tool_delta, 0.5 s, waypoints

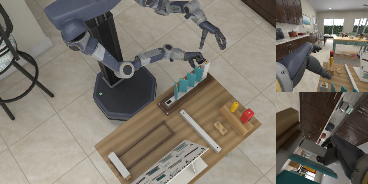R 255 1644 887, 60 26 -76, 79 -1 62, 21, tips 16 23 124, 16 72 125, 6 45 63, -10 43 56, -22 42 51. L 270 1416 886, 3 63 -78, -83 44 33, 96, tips 15 12 123, 21 -106 124, 4 -106 125, -13 -107 122, -28 -104 102. Base. Camera 1779, -7 91 41, 100 8 0

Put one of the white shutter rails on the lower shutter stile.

R506500500500500500485t500512497i500489497m500500500r500500500l500500500 L500500500t500500500i500500500m500500500 B500500500
